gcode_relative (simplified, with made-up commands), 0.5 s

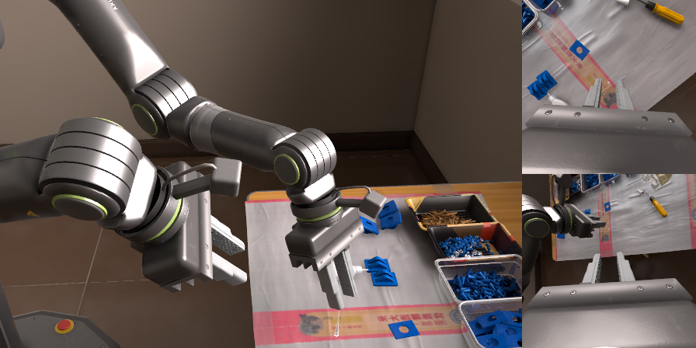R 644 104 968, 14 60 -79, 67 -64 -37, 26. L 679 285 805, 38 0 -93, 0 -100 0, 23. Camera 957 -207 1360, -56 63 -54, 75 66 0

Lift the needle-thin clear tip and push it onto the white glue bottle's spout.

T2 G91 G1 X-0.8 Y-2.2 Z-28.0 A-0.1 B0.1 C-0.5 S20.3
